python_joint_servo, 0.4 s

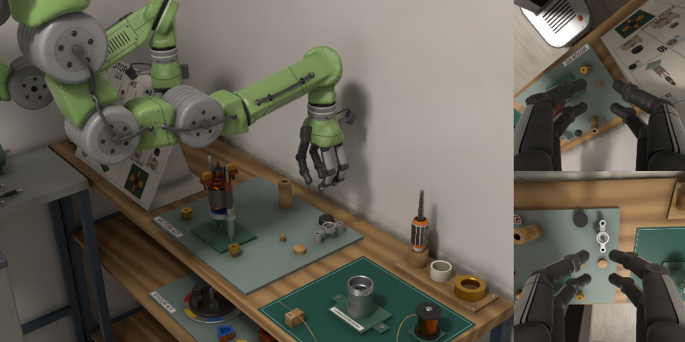R joints 2 15 55 30 136 126 -136, 600 -211 161, -1 0 -100, 1 -100 0, 24, tips 19 -20 147, 18 20 146, -18 20 146, -18 -20 147. L joints -13 -37 96 56 114 155 2, 428 114 242, 0 0 -100, 58 81 0, 33, tips 18 25 146, 18 -24 146, -18 -25 147, -18 24 147. Torso joints 796. Base. Camera -329 -1300 927, 51 73 -46, 81 -59 -5
right.servo_j([0.027, 0.262, 0.955, 0.531, 2.371, 2.193, -2.380])
right.gripper.move(0.024)
right.move_thumb(0.019, -0.020, 0.147)
right.move_index(0.018, 0.020, 0.146)
right.move_middle(-0.018, 0.020, 0.146)
right.move_ring(-0.018, -0.020, 0.147)
left.servo_j([-0.234, -0.641, 1.678, 0.985, 1.992, 2.704, 0.032])
left.gripper.move(0.033)
left.move_thumb(0.018, 0.025, 0.146)
left.move_index(0.018, -0.024, 0.146)
left.move_middle(-0.018, -0.025, 0.147)
left.move_ring(-0.018, 0.024, 0.147)
torso.move(0.796)
base.move(0.000, 0.000, 0.000)

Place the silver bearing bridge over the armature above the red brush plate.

right.servo_j([0.045, 0.395, 0.637, 0.520, 2.544, 1.876, -2.223])
right.gripper.move(0.025)
right.move_index(0.018, 0.021, 0.146)
right.move_middle(-0.018, 0.021, 0.146)
left.servo_j([-0.234, -0.643, 1.681, 0.985, 1.992, 2.705, 0.031])
left.move_index(0.018, -0.025, 0.146)
left.move_middle(-0.018, -0.024, 0.147)
left.move_ring(-0.018, 0.024, 0.146)
